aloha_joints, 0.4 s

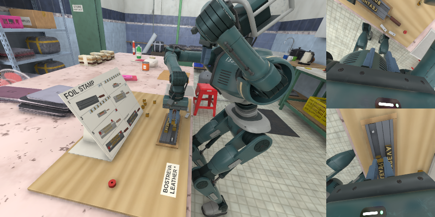R joints 94 -7 -99 86 -85 80 14, 362 127 91, 0 0 -100, 98 -20 0, 17. L joints 124 8 -70 112 -50 97 116, 208 -26 348, 0 -1 -100, 7 -100 1, 32. Torso joints 301. Base. Camera 478 714 480, -9 -87 -48, -100 7 6
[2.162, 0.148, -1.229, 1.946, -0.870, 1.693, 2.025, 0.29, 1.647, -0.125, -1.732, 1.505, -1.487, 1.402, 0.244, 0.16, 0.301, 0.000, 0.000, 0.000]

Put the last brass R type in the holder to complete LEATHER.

[2.162, 0.148, -1.228, 1.947, -0.870, 1.693, 2.025, 0.29, 1.647, -0.149, -1.733, 1.497, -1.478, 1.404, 0.320, 0.08, 0.300, 0.000, 0.000, 0.000]
